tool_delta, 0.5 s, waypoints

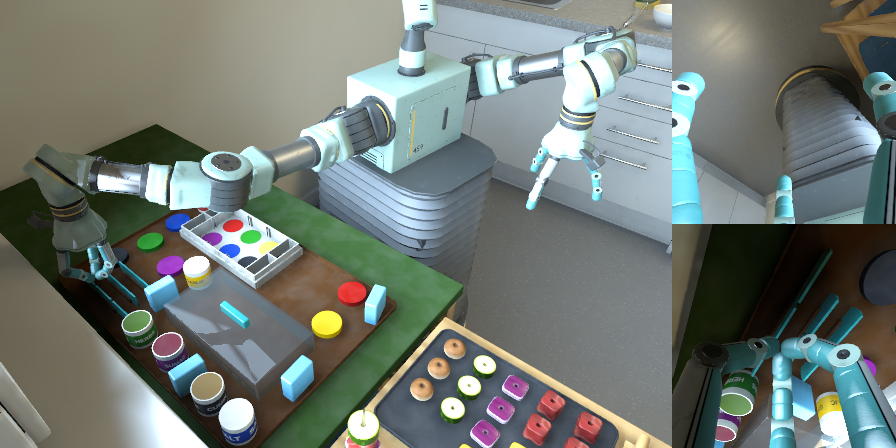R -490 681 691, -3 100 -3, 66 4 75, 3, tips 0 -13 143, 7 2 142, -7 2 142. L 444 601 842, 0 100 0, -77 0 -64, 142, tips 0 82 147, 71 -41 147, -71 -41 147. Base. Camera 1547, -1 63 77, 100 2 0

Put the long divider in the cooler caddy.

R499502553500500500516t500496503i508506504m492506504 L500500500500500500500 B500500500
